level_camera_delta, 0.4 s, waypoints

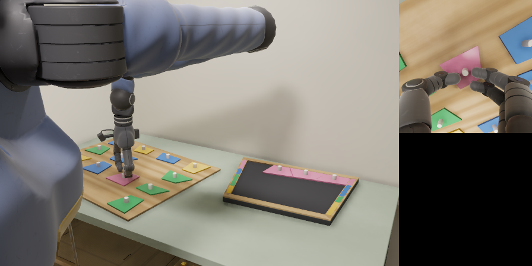R -254 569 1219, -3 100 4, -36 -5 93, 20, tips 0 -22 159, 15 20 161, -15 20 160. Base. Camera 600, 0 33 94, 100 0 0

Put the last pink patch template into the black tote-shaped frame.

R500516500499500500486t500505500i500492500m500492500 B500500500
